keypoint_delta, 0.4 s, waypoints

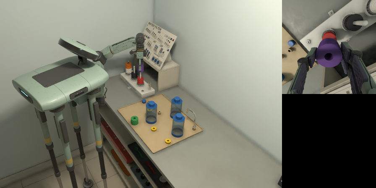R -6 1022 1860, 0 100 0, 8 0 100, 52. Base. Camera 1243, 0 57 82, 100 0 0

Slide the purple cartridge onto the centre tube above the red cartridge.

R500541500499500505499500494 B500499500
